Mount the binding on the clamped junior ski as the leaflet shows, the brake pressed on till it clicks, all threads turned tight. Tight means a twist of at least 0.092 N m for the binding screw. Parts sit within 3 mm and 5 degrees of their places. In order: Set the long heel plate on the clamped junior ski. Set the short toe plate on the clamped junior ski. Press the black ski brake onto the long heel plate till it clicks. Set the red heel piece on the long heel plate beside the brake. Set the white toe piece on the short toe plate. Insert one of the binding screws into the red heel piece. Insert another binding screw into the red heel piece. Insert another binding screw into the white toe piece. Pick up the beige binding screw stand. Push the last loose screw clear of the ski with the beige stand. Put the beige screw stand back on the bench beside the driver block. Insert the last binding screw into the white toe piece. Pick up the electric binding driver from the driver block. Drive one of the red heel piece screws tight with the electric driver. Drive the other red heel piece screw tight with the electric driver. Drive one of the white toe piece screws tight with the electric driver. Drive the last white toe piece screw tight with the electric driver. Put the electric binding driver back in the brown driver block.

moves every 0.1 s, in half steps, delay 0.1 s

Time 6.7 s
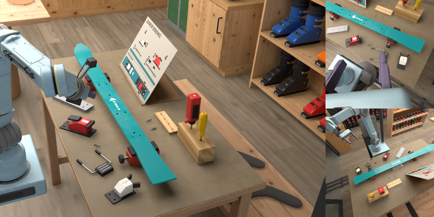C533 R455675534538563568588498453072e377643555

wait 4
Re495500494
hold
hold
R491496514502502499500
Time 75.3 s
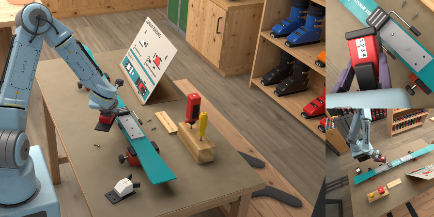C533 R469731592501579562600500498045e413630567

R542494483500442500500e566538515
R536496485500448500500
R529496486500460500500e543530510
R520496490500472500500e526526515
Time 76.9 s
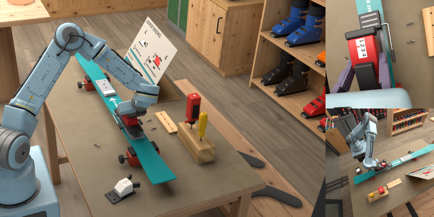C533 R485736601474580555591500542045e430650579

R501520502
R500516500
R500508500
R499506498
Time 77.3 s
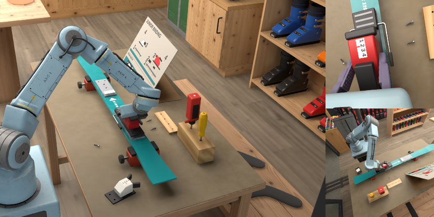C533 R485740602474579555591500542045e431653580

R499506498
hold
R500506500
hold
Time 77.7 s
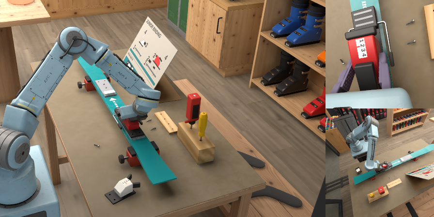C533 R485741601474579555591501542045e432653580

hold
R500504500500500500510
R500500500500500500516
R501500502
R504494502
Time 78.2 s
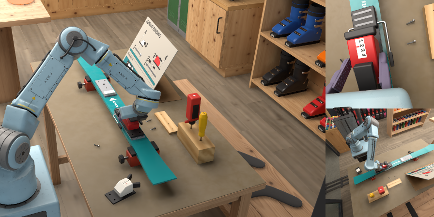C533 R485741602474579555591501542062e432653580

R504480502
R503460500
R499432498
R501412492499504498500
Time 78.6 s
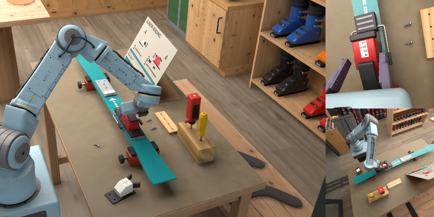C533 R486732602474579555591501542062e430648578

R501408464493518498500
R503422430485532496497
R503454400478544497500e451454474
R504486382473554498500e456472488
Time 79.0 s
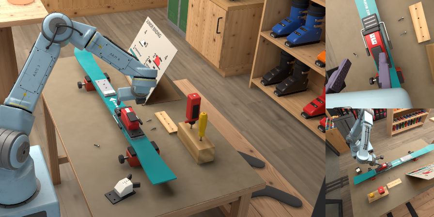C533 R486716588488585551598501521059e420636571

R504502372472558499500
R503504368470558500500
R502506369470558503500
R500506370470558507500
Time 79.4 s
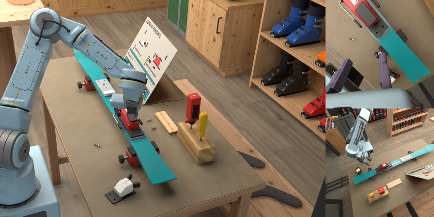C533 R487716560506594533598502478059e415635572

R500504370471558512500
R501504367472560513500
R499508371474558515500
R497520375475556516500e569542508
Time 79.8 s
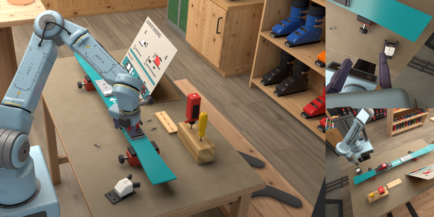C533 R487717533506599511579502439059e422639573

R499550401481544514500e577554512
R499580436487530510500e575562514
R499594468494514505500
R499592488497504502500
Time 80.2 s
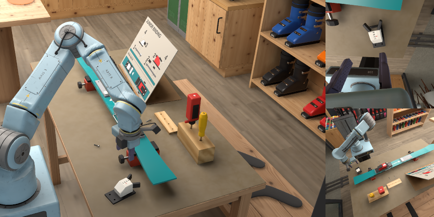C533 R486734517500600501562500422059e437650575

R499572498
R500548500
R500524500
R500508500
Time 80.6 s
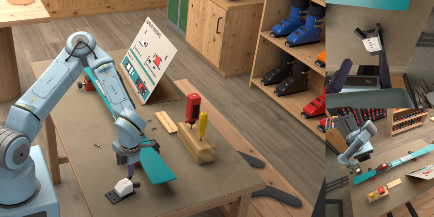C533 R486743517500600500562500422059e442657577

hold
hold
R500512500
R499528498
R498544497
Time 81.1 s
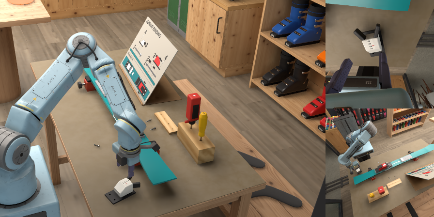C533 R486745517500600500562500422059e444659577

R498552497
R498554497
R499550498
R499540498
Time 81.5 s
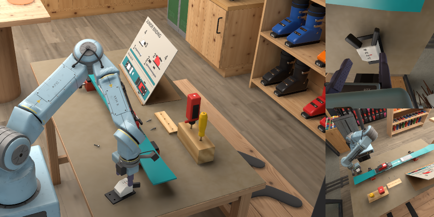C533 R486757517500600500562500422059e449666578

R499530498
R498520501
R498514504
R500510503
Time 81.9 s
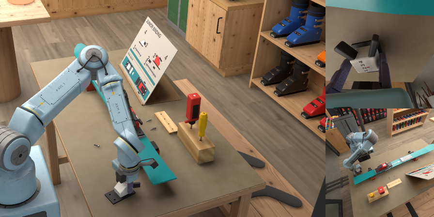C533 R485762517500600500562500422059e450670578

R498506501
hold
hold
R501500502500500500460
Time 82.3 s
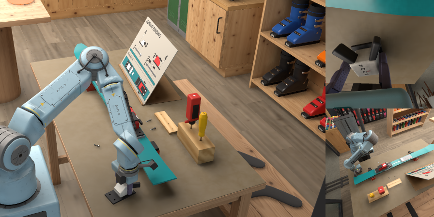C533 R485763517500600500562500422059e451670578

R501500502500500500460
R500500500500500500460
R500500500500500500460
R500500500500500500490
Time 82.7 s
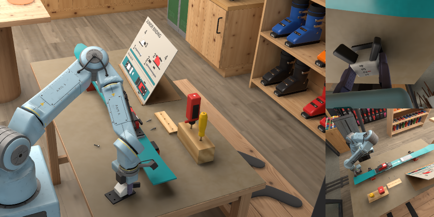C533 R485763517500600500562500422042e450670578

R500500500500500500490
R500500500500500500490
hold
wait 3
R500482500
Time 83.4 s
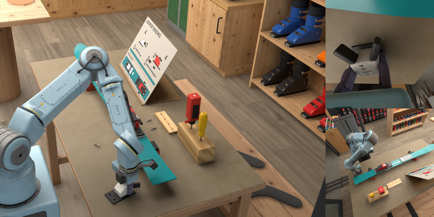C533 R485763517500600500562500422041e450670578

R498460501
R494434505500502500500e467456502
R489418516500506500500e449446506
R474418542500518500500
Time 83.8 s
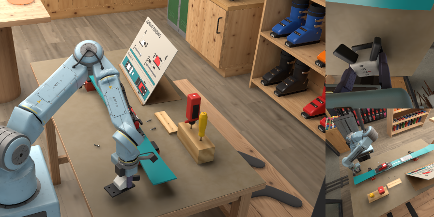C533 R484750519500600500561500421041e443661579

R456436571500530500500
R447456592498538501500
R443470600500540503500
R444476602501542502500e375480523
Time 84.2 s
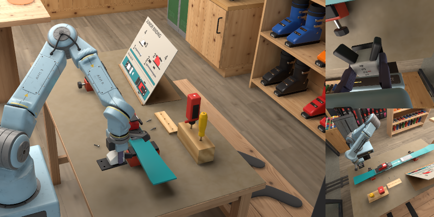C533 R472739540500600500535500406041e418651584

R445478604500542500500
R450478607500542500500
R453480610501544502500
R458482614501544502500
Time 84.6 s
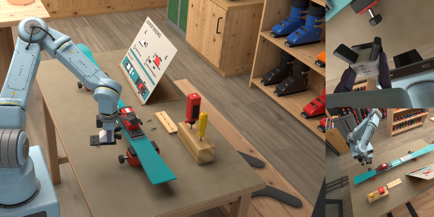C533 R462735560500600500507500400041e393649586

R462486613500542500500
R467488617500544500500
R473488615500544500500e454514505
R480490617503542500500e469518508
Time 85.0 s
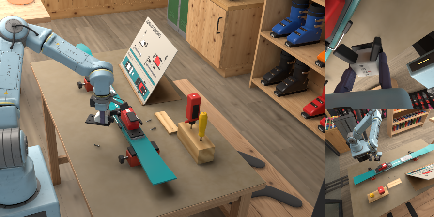C533 R455732588500600499472499404041e379650586

R484494619503542500500
R490496620500542500500
R494498619500540500500
R498500621500540500500
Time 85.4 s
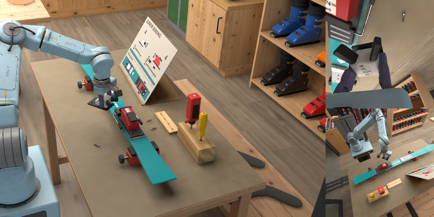C533 R453731611500600499447499415041e378656589

R503500620503540500500
R507502617503538500500
R511502614502538499500
R513504610500536500500
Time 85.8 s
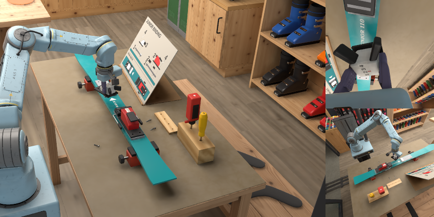C533 R453732637500600499426500433041e386663594

R512506606500534500500
R513506595503530500500
R511504584503528500500
R510502567502522499500
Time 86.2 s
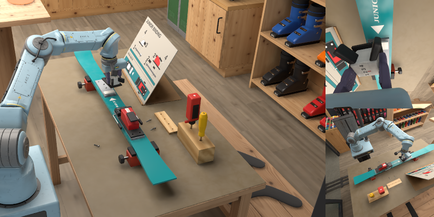C533 R455733658500600500412500452041e400674598

R510504550500516500500
R508500527501510502500
hold
hold
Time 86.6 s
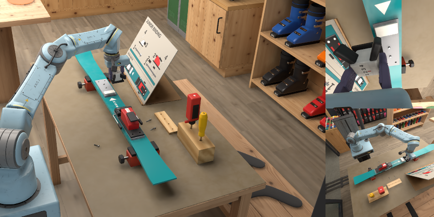C533 R456734665500600500409500459041e408679599

hold
R488504504502500499500
R473510508503500500500
R457518512504500502500
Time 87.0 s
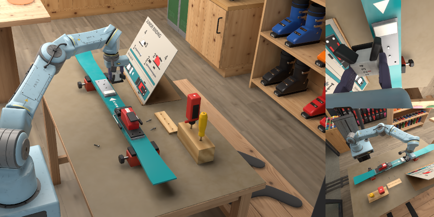C533 R454735665499600501409500459041e405679599

R451522514506500501500
R452522513506500501500
R461520512
R479522506501500502500
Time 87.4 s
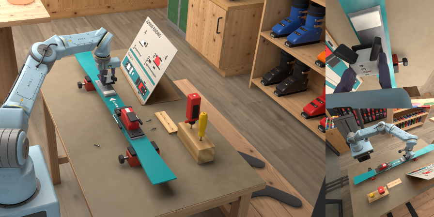C533 R443740668498600504409500459041e397680600

R491522502
R497518500
R498514501
R501510502
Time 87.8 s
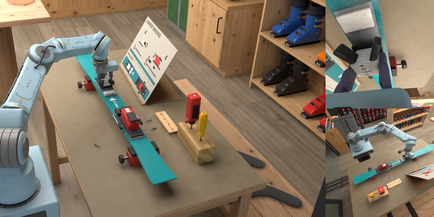C533 R443744668498600504409500459041e396682601

R500510500
R500512500
R500514500501500502500
hold
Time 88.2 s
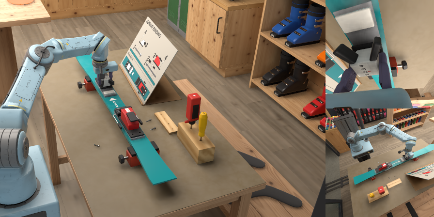C533 R443744668499600505409501459041e395682601

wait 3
R501512502
R502510499
R499508498
R498508501
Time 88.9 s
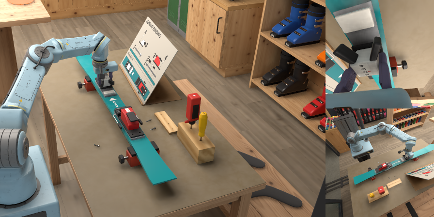C533 R443744668499600505409501459041e395682601

hold
hold
R501506502
hold
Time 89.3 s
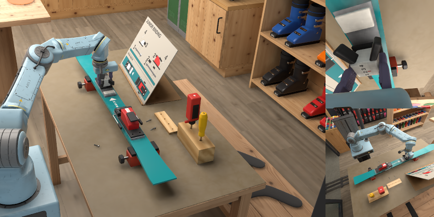C533 R443744669499600505409501459041e395682601

hold
R503508500
R502508499
R502508496
hold
R499506496
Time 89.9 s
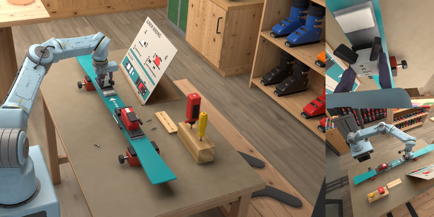C533 R443745668498600505409500459041e395682601

R500500500
R501502502
R501504502500498503500
R500506500501498504500
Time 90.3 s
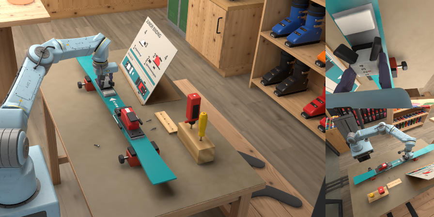C533 R443745668498600505409500459041e396682601

R500508500501500504500
R498508501501500504500
hold
R497508500501500504500
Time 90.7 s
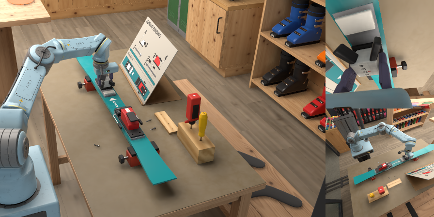C533 R443745668497600505409499458041e396682601

hold
hold
R498508501
R497508500
R497506500500500503500
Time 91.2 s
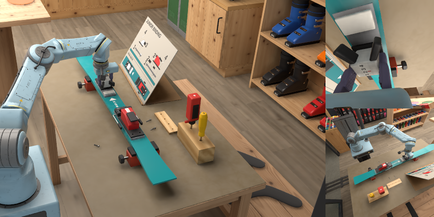C533 R443744668497600506409499459041e396682601

hold
R496508501
R497508502
R500506503
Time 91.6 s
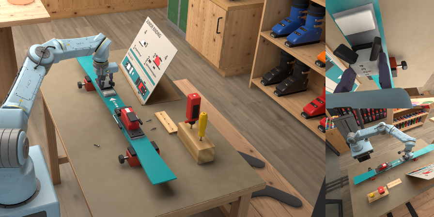C533 R443745668497600505409500459041e395682601

hold
R500508500
R500508500
R502508499
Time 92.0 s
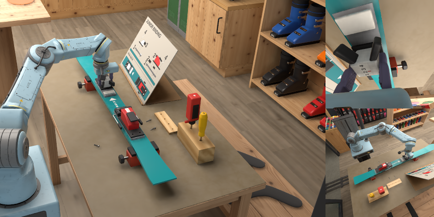C533 R443745668497600506409499459041e396682601

R500506497
R499506496
hold
R498508497
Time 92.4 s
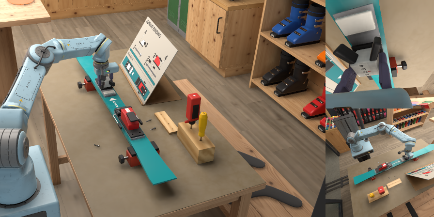C533 R443744668497600506409499458041e395682601

R495508496
R494506499
hold
R496506501
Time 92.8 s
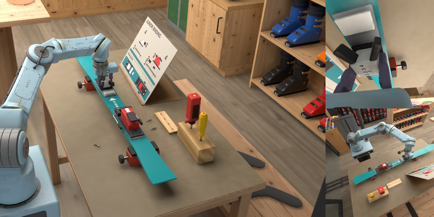C533 R443745668497600506409499459041e395682601

R495508504
R496508505
R496506505
R498506507
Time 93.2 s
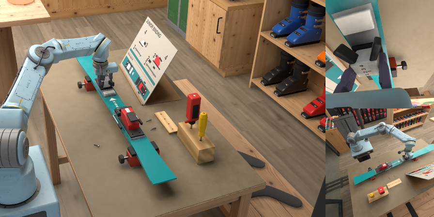C533 R443745668497600505409499459041e395682601

R500506503
R500508500
R500506500502502503500
hold
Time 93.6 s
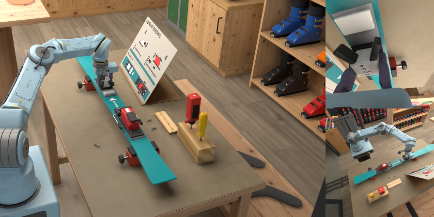C533 R443745668497600506409499459041e395682601

R500506500500502503500
hold
R501508502
R504508502
R506506501
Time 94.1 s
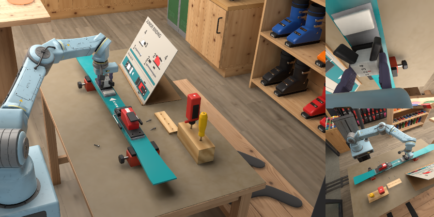C533 R443745669497600506408499460041e396682601

R507506500
R506508498
hold
R508508497
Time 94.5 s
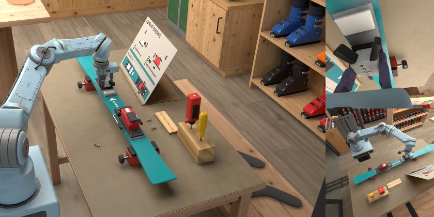C533 R443744668496600506409499459041e396682601

R509506496
R508506494
R507508492
R508508494
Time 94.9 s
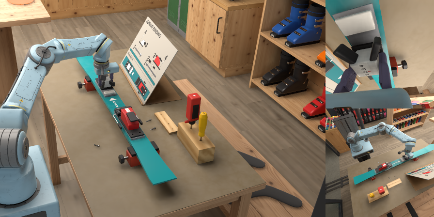C533 R443744668496600506409499459041e396682601

R507506492
R506506491
R503506490
R502506489
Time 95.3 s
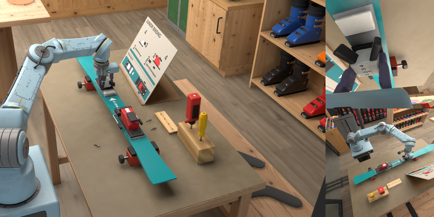C533 R443744668496600507409499459041e395681601

R501506492497500502500
R501506494497496502500
R502508499496494501500
R501508502497494502500
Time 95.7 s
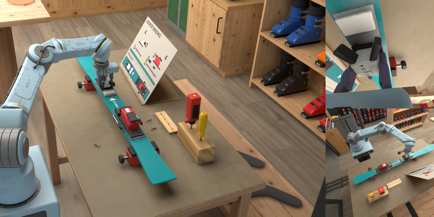C533 R443744668496600506410499457041e395682601

R501506504497494502500
R502506499500496503500
R500506497
R500506497501502502500
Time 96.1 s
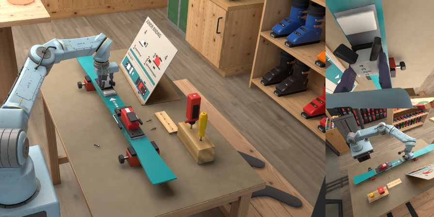C533 R443744668496600506411499455041e396682601

hold
R499506498500504503500
hold
R499508498498500501500
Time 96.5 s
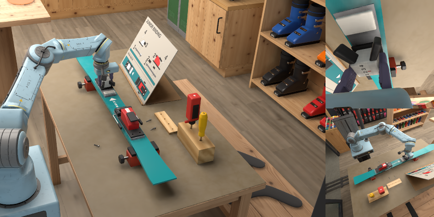C533 R443744668496600506410499456041e395682601

R500506500498498501500
R499506498498498504500
hold
R498508497500498503500
